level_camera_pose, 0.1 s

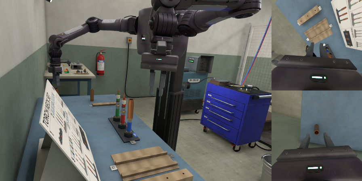R -528 308 1217, 0 100 0, 65 0 -76, 48. L 79 147 571, 0 100 0, -98 0 22, 20. Base. Camera 434, 2 25 97, 100 -8 0
R368577554500600500565500424048 L520537393500600500402500522020 B500500500

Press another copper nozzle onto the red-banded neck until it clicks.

R368579555500600500564500423048
